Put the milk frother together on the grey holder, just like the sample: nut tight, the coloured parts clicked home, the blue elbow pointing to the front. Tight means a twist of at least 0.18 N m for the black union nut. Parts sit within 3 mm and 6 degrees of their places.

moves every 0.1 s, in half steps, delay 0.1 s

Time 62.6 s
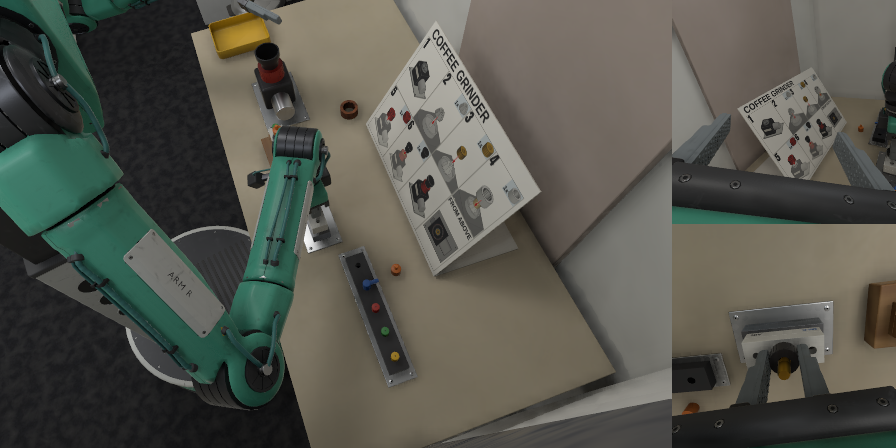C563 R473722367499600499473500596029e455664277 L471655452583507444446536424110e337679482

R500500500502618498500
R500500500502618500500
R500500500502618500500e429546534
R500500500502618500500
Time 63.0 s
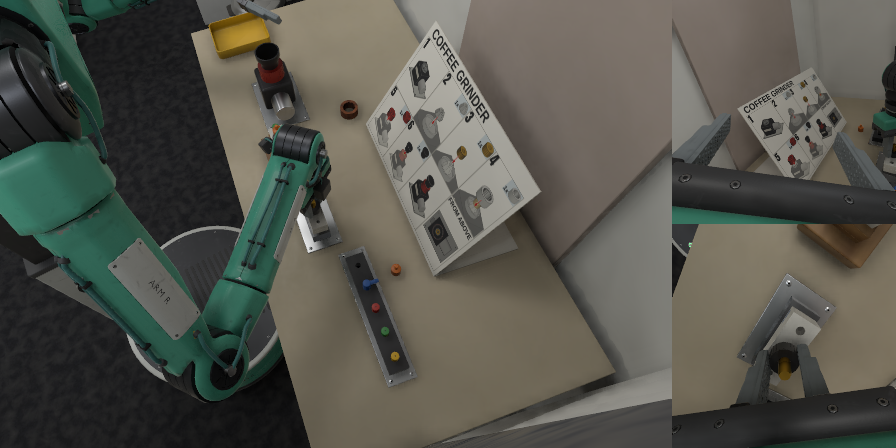C563 R473722367500600499558501582029e440674282 L471655452583507444446536424110e337679482

R502500500502618500500
R502500502502618500500e417540558
R502500500502618500500
R502500500502614498500e420530572
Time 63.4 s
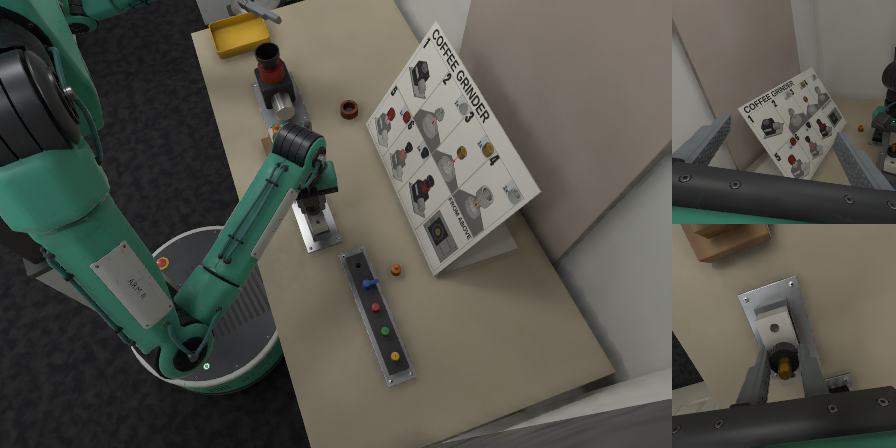C563 R473722367499600500600501507029e423683292 L471655452583507444446536424110e337679482

R502500500500590498500e431522567
R502498500500560498500e436518573
R502498500500540498500e442514571
R502498498500526498500e453508561
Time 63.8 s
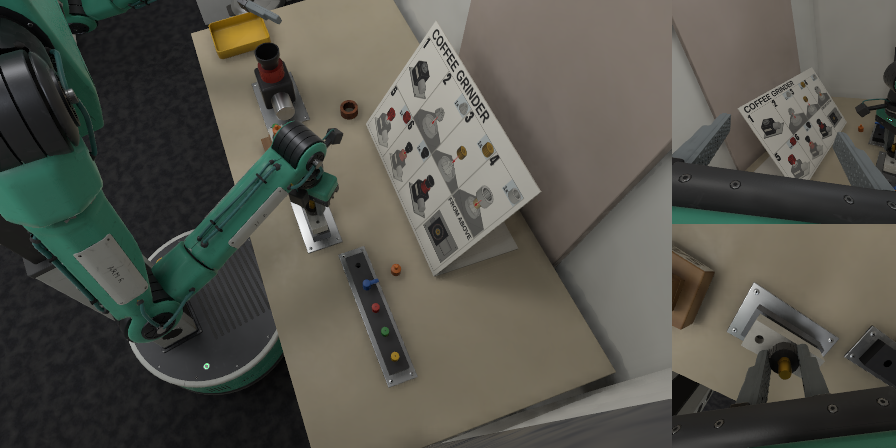C563 R473722367499600500586501450029e407688307 L471655452583507444446536424110e337679482

R502498498502514498500
hold
hold
R502498498500498498515
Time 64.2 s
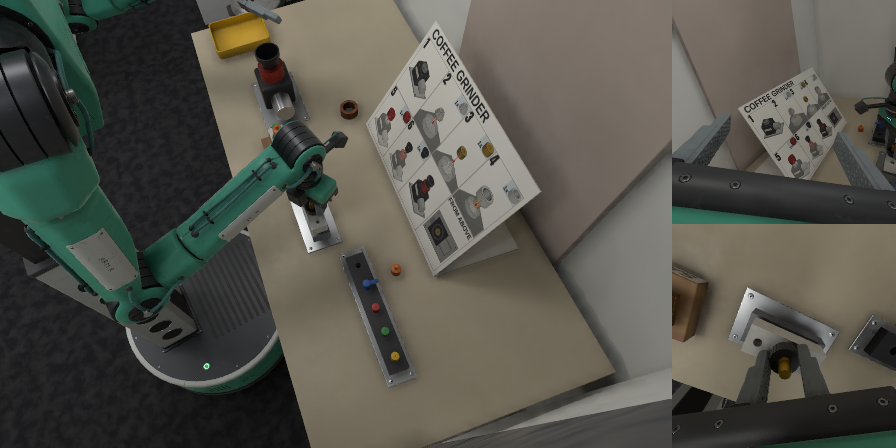C563 R473722367499600500581501442029e400689315 L471655453583507444446536424110e337679482

R500498498500498498512
R500498500
hold
hold
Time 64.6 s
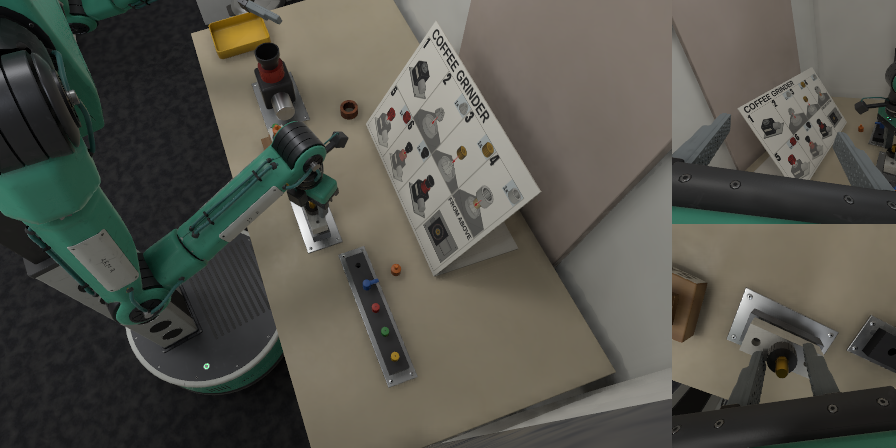C563 R473722367500600500581500442041e400689315 L471655452583507444446536424110e337679482

R498498500500498500500e498502510
R500498498498492500500e496502512
R500498498498474498500e510500492
R500498500500450498500
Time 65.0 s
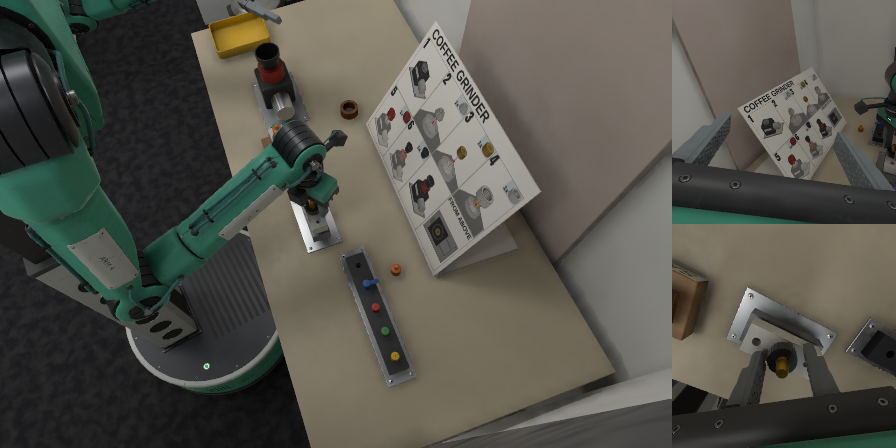C563 R473722367500600499586499449041e400689315 L471655452583507444446536424110e337679482

R500500500500420500500e555492433
R500500498500396500500
R500500496500384500500
R498498498498382500500e588470418
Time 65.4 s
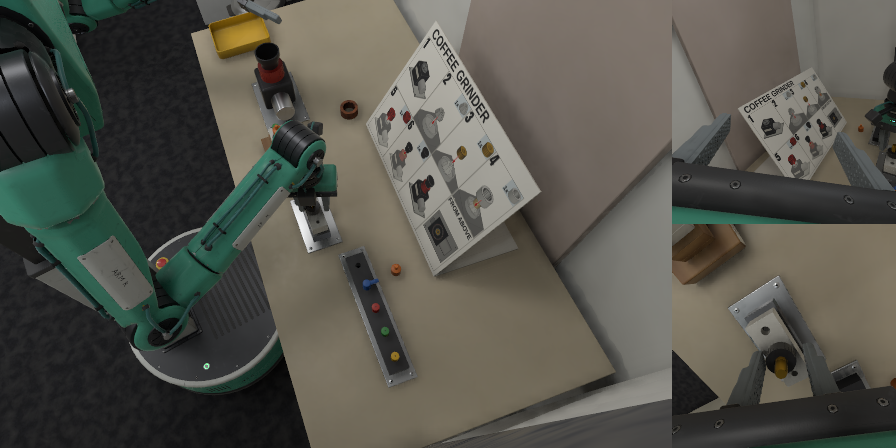C563 R474722367501600499600499507041e410688304 L471655452583507444446536424110e337679482

R496498500498380500500
R496500500500380500500
R498500500500382502500
R498498500500382502500
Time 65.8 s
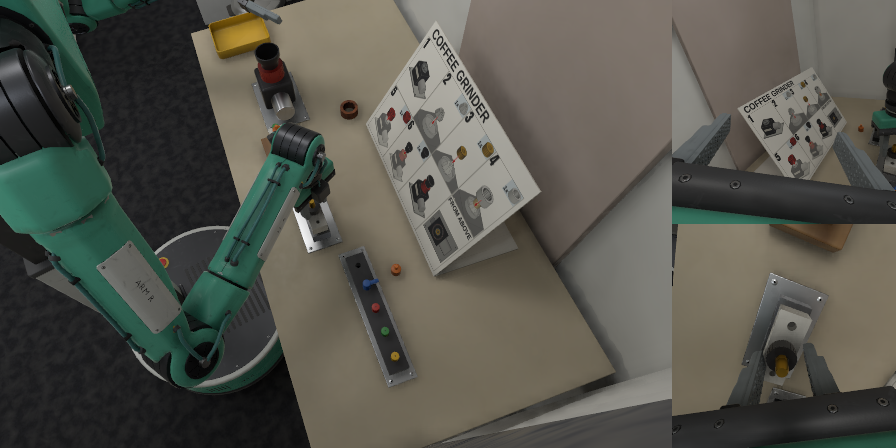C563 R474722367501600499557500582041e428680288 L471655452583507444446536424110e337679482

R498498500500380500500
R496498500500380500500
R496498498498382500500
R498498498498384500500
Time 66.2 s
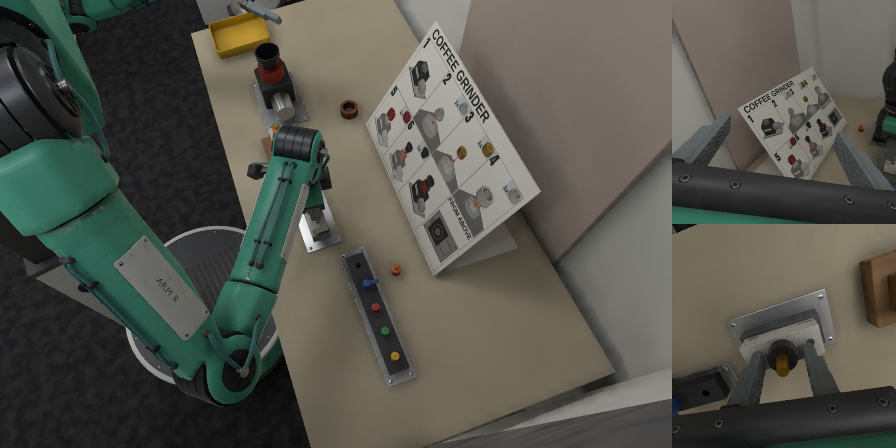C563 R474722367501600499472501596041e445671280 L471655452583507444446536424110e337679482

R498498500500382500500
R498498500500382500500
R498498500498382500500
R498498500498382500500
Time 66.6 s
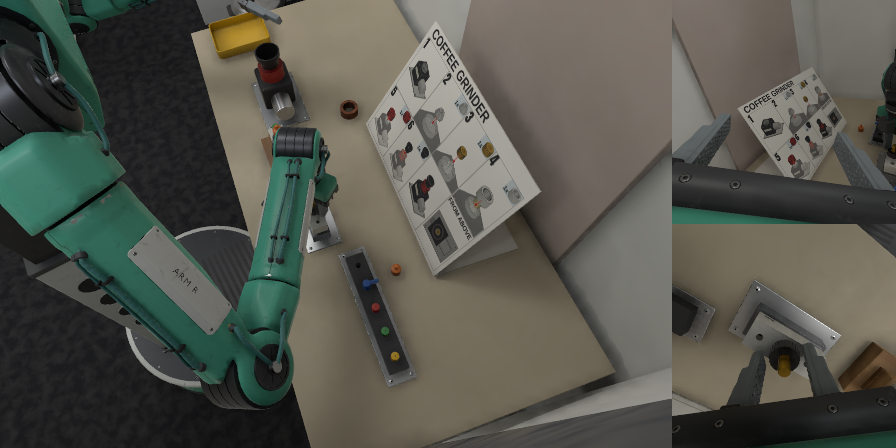C563 R474722367501600499404501529041e461659277 L471655452583507444446536424110e337679482

R498498500500382500500
R498498500500382500500
R496498500498382500500
R498498498498382500500
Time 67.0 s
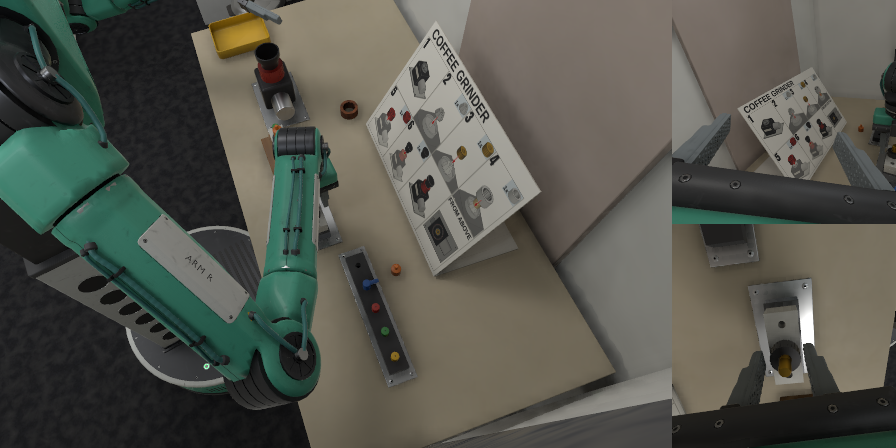C563 R474722367500600499411500454041e468653276 L471655452583507444446536424110e337679482

R498498500500382500500
R498498500500382498500
R498498498500382498500
R498498498500382500500
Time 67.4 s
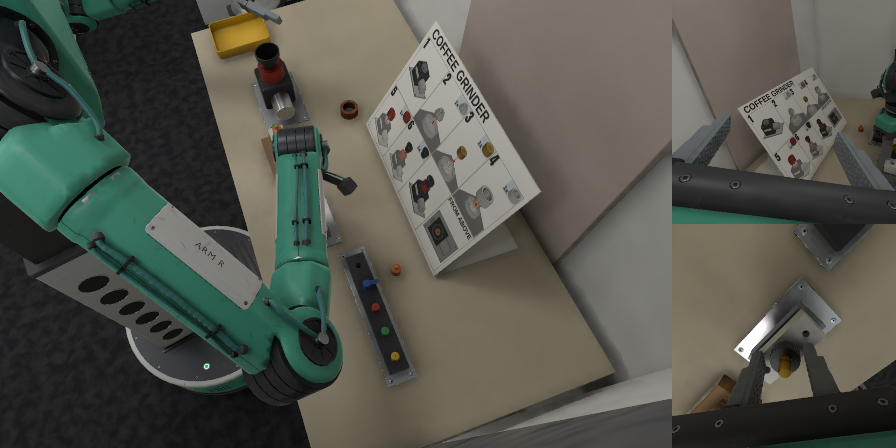C563 R474722367501600499480500402041e475646278 L471655452583507444446536424110e336679482

R498498500498382500500
R498500500498382500500
R498498500500382500500
R498498500500386498500
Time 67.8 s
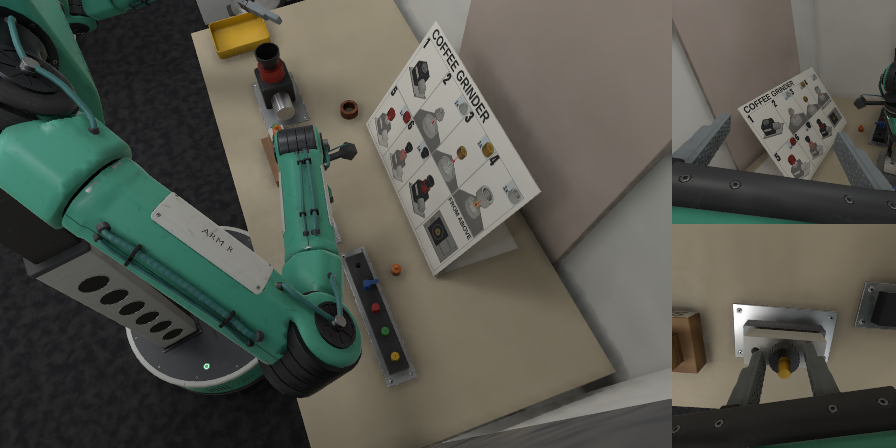C563 R474722367500600499563499422041e481640280 L471655452583507444446536424110e336679482

R498498498500410498500
R496498500500438500500
R498498500500460500500
R498498500500474500500
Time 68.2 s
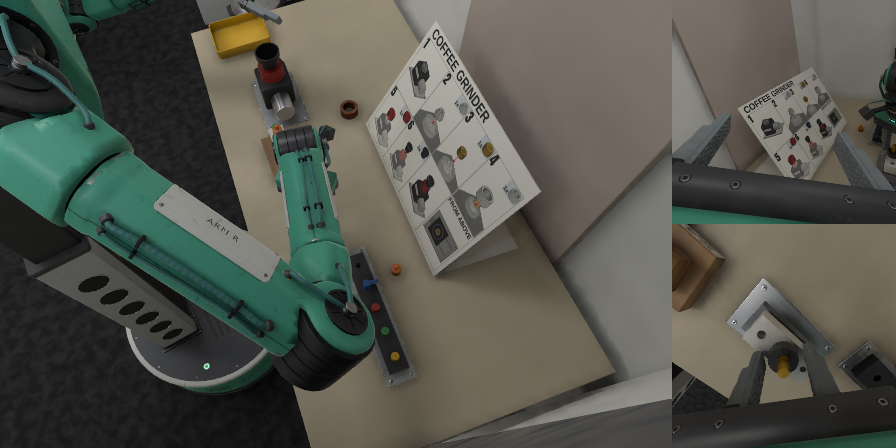C563 R474722367500600500596499472041e485636281 L471655452583507444446536424110e336679482

R498498500500486500500
hold
hold
hold
R498498500500500500460
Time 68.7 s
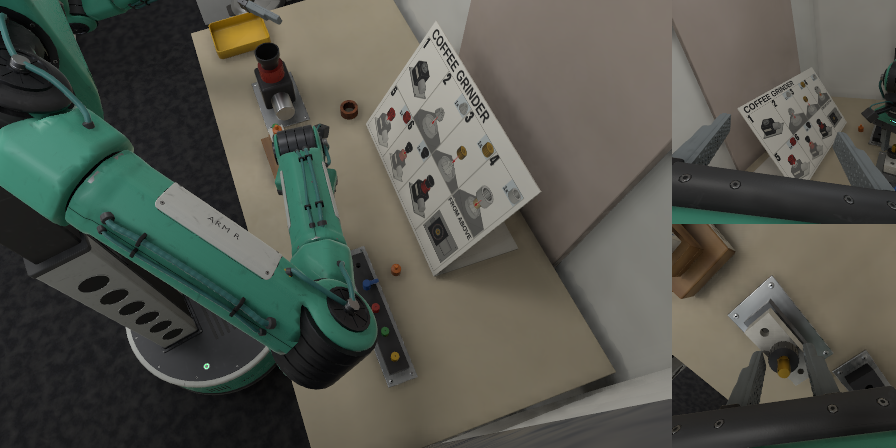C563 R474722367500600500598500481041e486635281 L471655452583507444446536424110e336679482

hold
hold
hold
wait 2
R496500500500526500500
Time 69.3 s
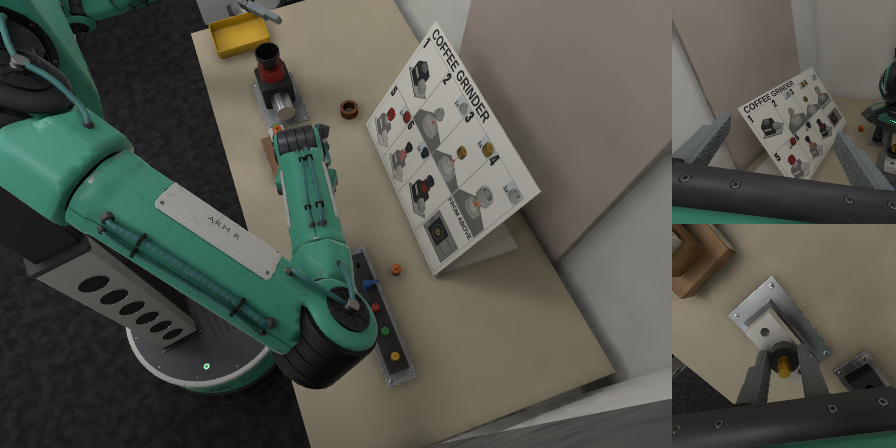C563 R474722367500600500598500481029e486635282 L471655452583507444446536424110e336679482

R496500500500556500500
R496500500500584502500
R496500500500606502500
R496500500500618500500
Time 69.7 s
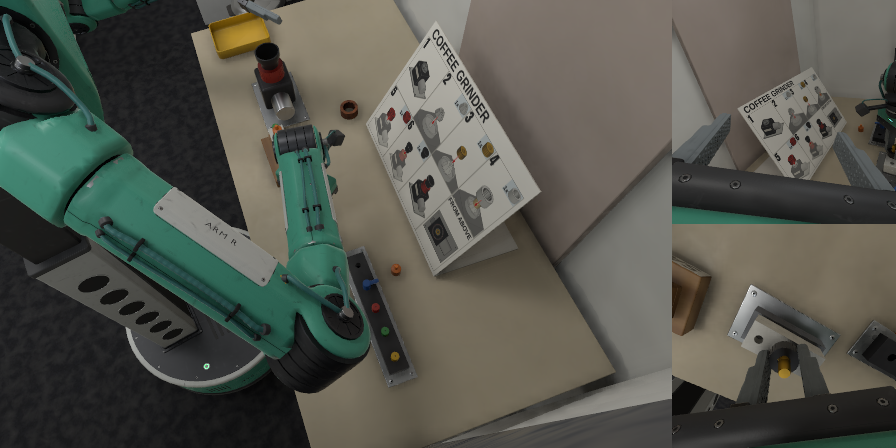C563 R474722367500600499578500438029e484638281 L471655452583507444446536424110e336679482

R496500500502618500500
R496500500502618502500
R496500500502620502500
R496500500502618500500
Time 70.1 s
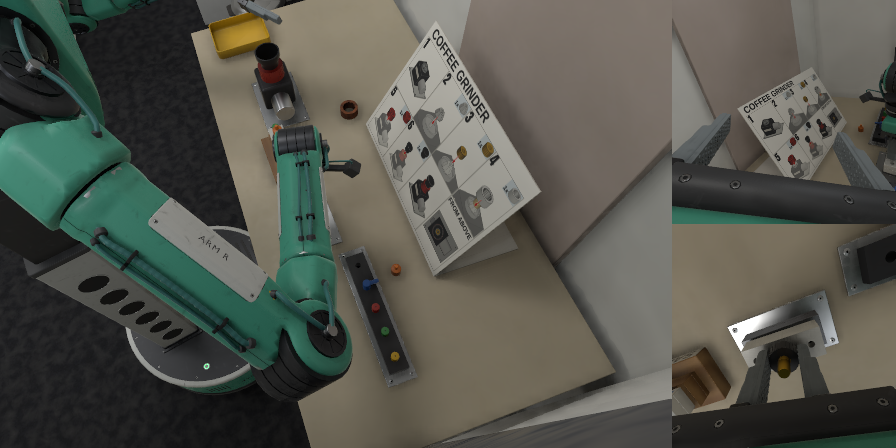C563 R473722367500600499490499401029e477645278 L471655452583507444446536424110e336679482

R496500500502618500500
R498500502502618502500
R498500502502620502500
R498500502502618500500
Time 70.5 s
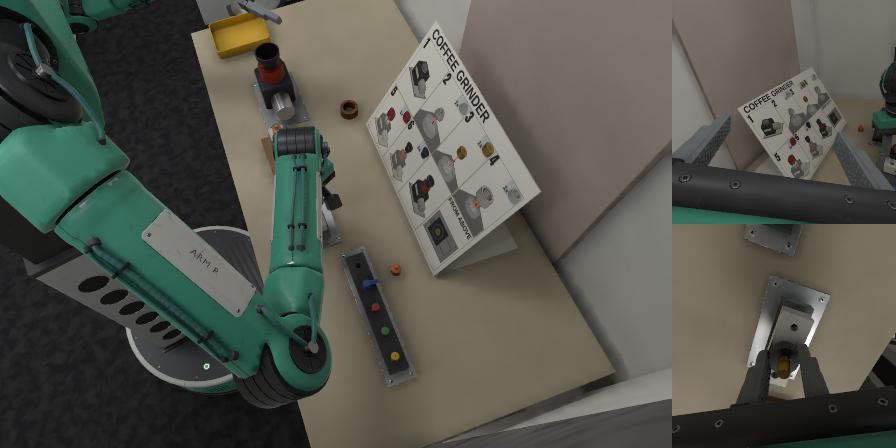C563 R473722367500600499424499436029e472650277 L471655452583507444446536424110e336679482

R498500502500618500500
R498500502500618500500
R498500502502620500500
R500500502502618500500
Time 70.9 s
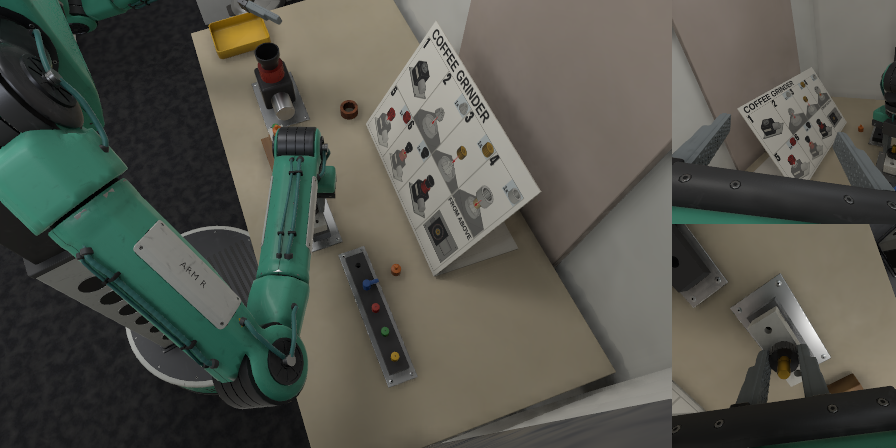C563 R473722367500600499402500519029e464657277 L471655452583507444446536424110e337679482

R500500502502618500500
R500498502502618500500
R500498502502620500500e444542513
R500498502500620500500
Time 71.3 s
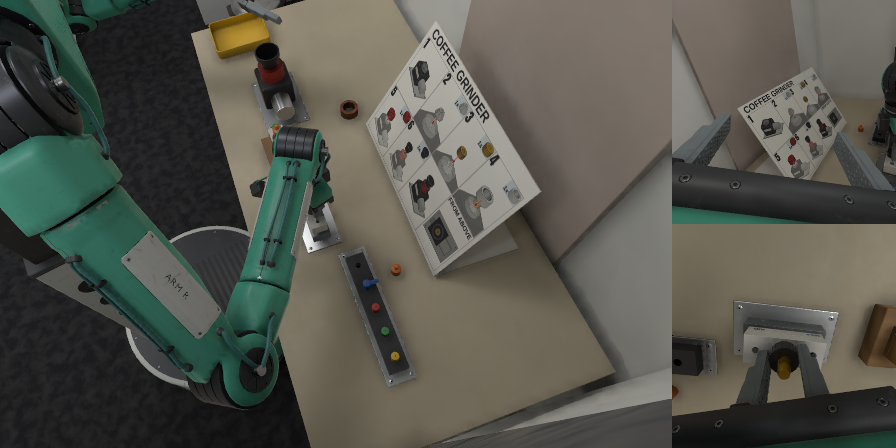C563 R473722367499600499452500588029e452666278 L471655452583507444446536424110e337679482

R500498500500616498500
R500498500502608498500
R500498500502598498500
R500498500502574500500
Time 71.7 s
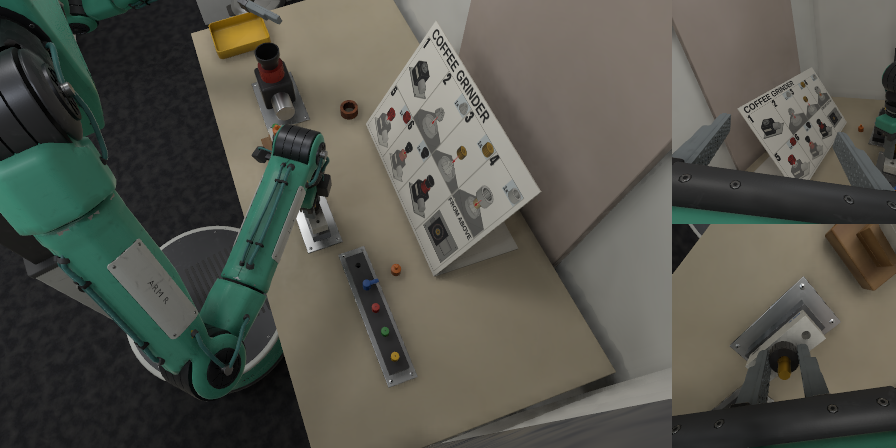C563 R473722367500600499533501594029e438675283 L471655452583507444446536424110e337679482

R500500500500550500500
R500500500500534500500
R500500500502526498500e486506508
R500498500502522498500
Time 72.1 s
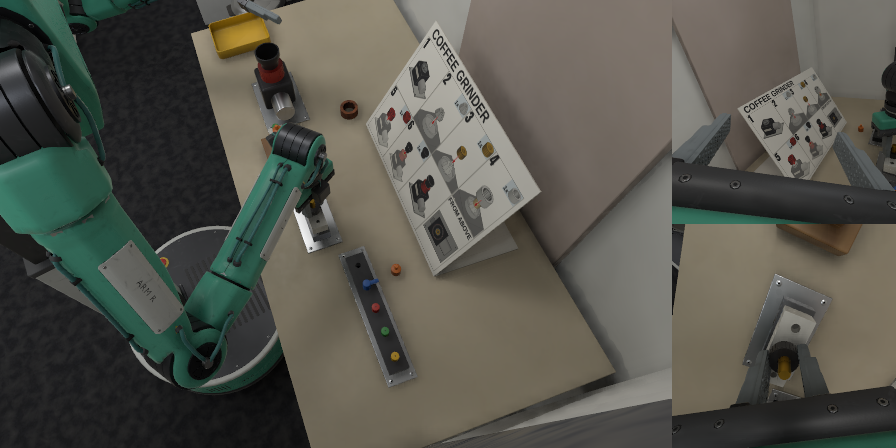C563 R473722367499600499565501576029e429680288 L471655452583507444446536424110e337679482

R500498500502522500500
R500498500500522500500
R500498500500524498500
R500500500502524498500
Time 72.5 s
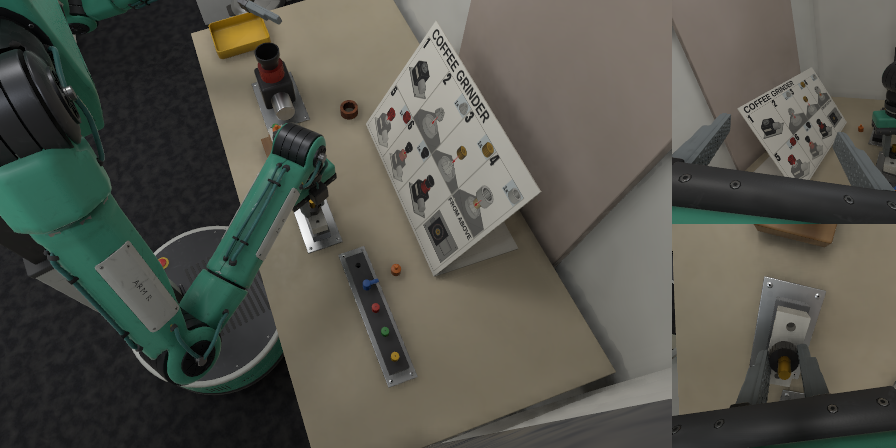C563 R473722367499600499577501564029e426682290 L471655452583507444446536424110e337679482

R500498500502522498500
R502498500500522498500
R502498500500524500500
R502498500502524498500
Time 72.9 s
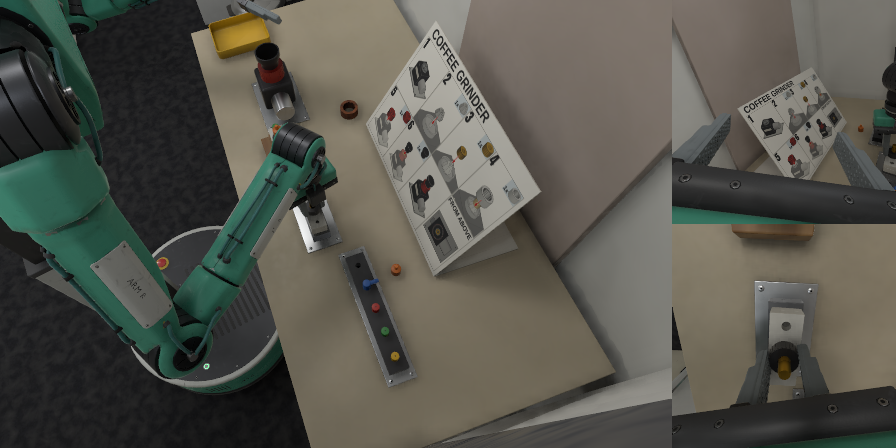C563 R473722367499600499588501548029e422684293 L471655452583507444446536424110e337679482

R502498500502522498500
R502498500502518498500
R502498500500512498500
R502498500500510498500
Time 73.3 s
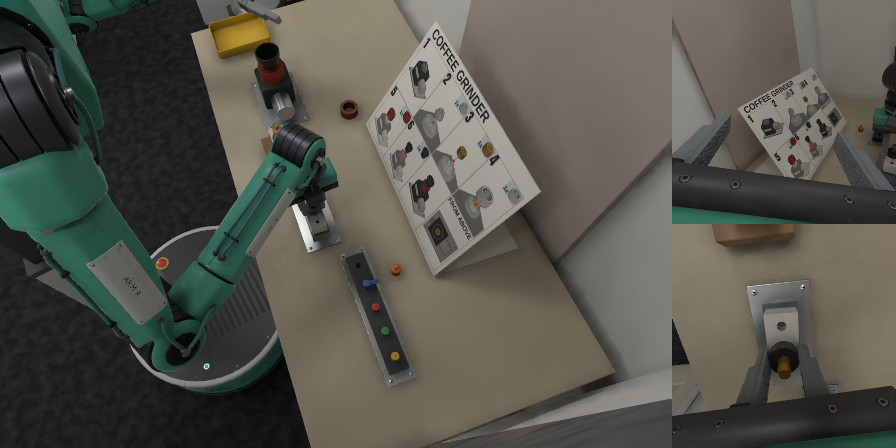C563 R473722367499600499593501538029e419685295 L471655452583507444446536424110e337679482

R502498500502510498500
R500500500502510498500e498500502
R500500502500510498500
R500500502500510498500
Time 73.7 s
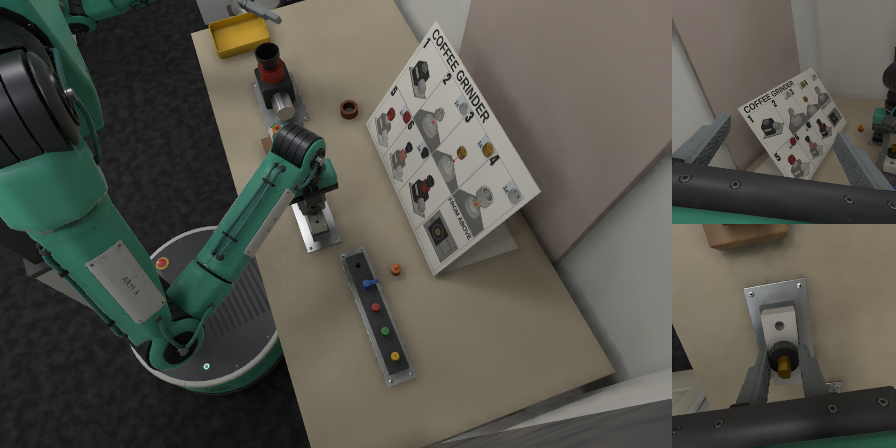C563 R473722367500600499595501532029e418685296 L471655452583507444446536424110e337679482

R500498498500498500500
hold
R498500500
hold
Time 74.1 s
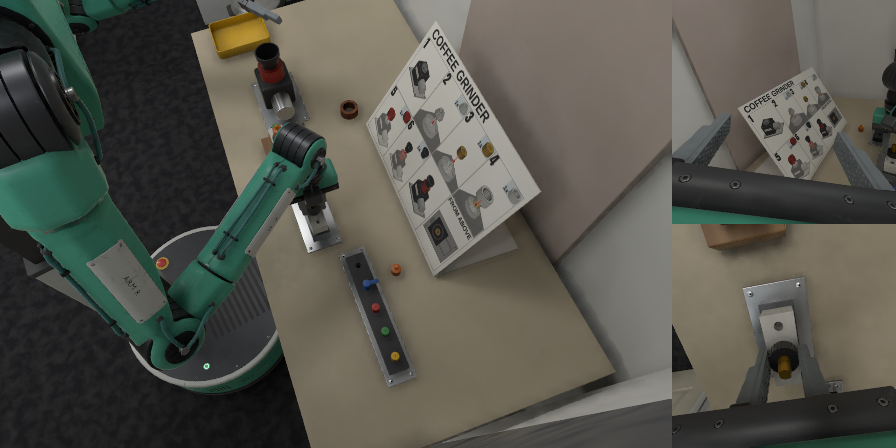C563 R473722367499600499595501532029e418685296 L471655452583507444446536424110e337679482

hold
R498498500502500500515
R498498498502500500514
hold
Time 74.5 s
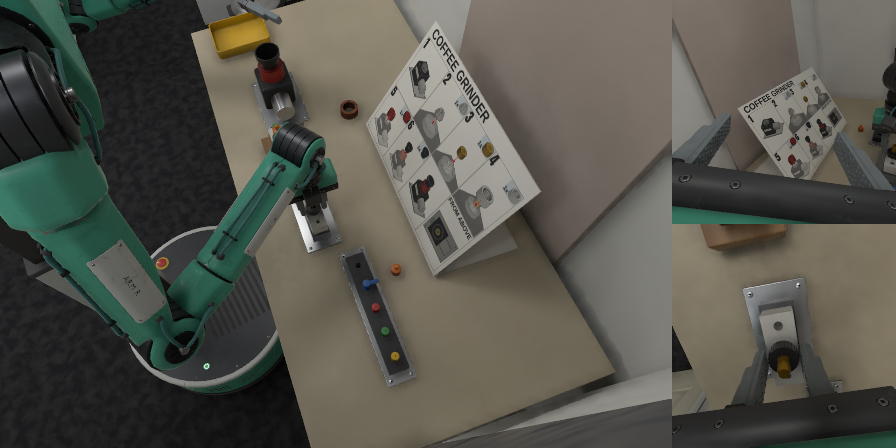C563 R473722367500600499595501532043e418685296 L471655452583507444446536424110e337679482

hold
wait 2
R498498500
R498492500
R498482500
